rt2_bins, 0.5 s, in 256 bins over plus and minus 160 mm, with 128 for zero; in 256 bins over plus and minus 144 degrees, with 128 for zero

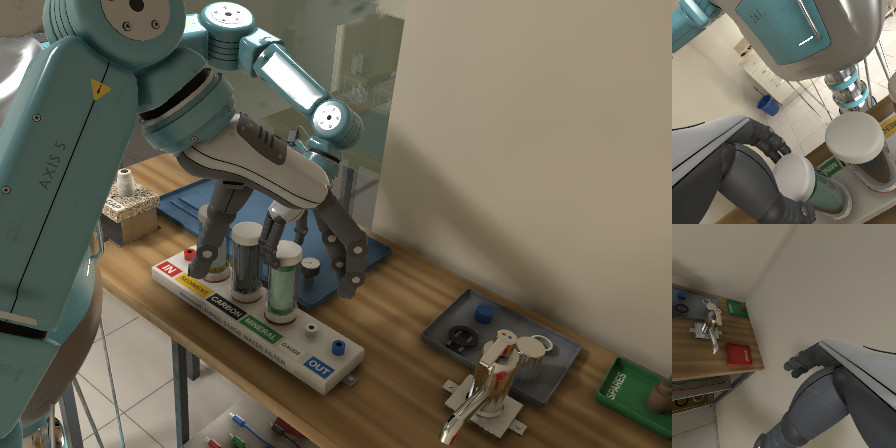R 418 -302 466, 0 0 -100, 100 -1 0, 96, tips 15 -12 123, 21 106 124, 4 106 125. L 429 145 173, 0 1 -100, 56 83 1, 61, tips 15 -8 125, 24 -84 126, 6 -84 125. Base. Camera 425 -706 771, 8 84 -53, 99 -3 10

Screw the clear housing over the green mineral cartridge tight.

0 128 128 128 128 128 128 0 128 128 128 128 128 128 128 128 128 128 128 128 128 129 169 95 128 128 128 128 128 128 128 128 128 128 128 128
